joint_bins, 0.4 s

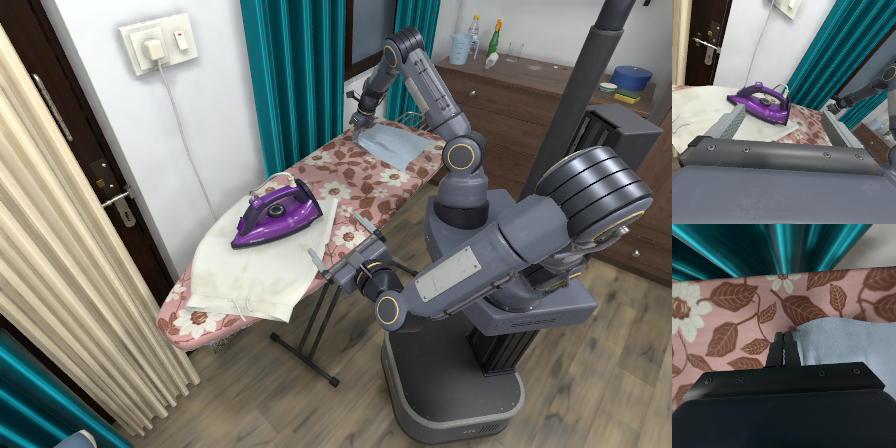R joints 37 34 -46 87 46 40 -59, 287 -682 883, 25 -18 -95, -68 -73 -4, 2. L joints 14 25 -1 115 81 68 60, 475 100 1089, 36 -93 -7, -84 -36 41, 110. Torso joints 524. Camera 551 637 1615, -10 -73 -67, -99 14 0

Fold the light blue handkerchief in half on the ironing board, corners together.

183 138 139 74 137 186 116 9 128 128 128 128 128 128 128 255 128
